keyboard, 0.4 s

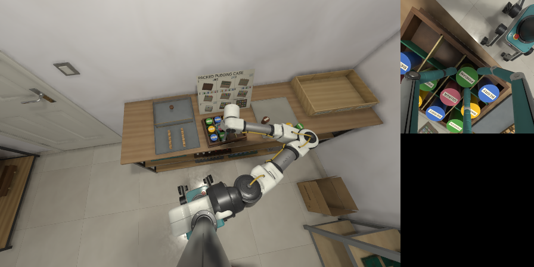R 158 902 376, 0 100 0, -92 0 -38, 50, tips 0 -32 199, 27 16 199, -27 15 199. Base. Camera 979, 0 92 40, 100 0 0

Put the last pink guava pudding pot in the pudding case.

> d75 r15 w13 q6 z9 thumb 0 -2 0 index 4 2 1 middle -4 3 1
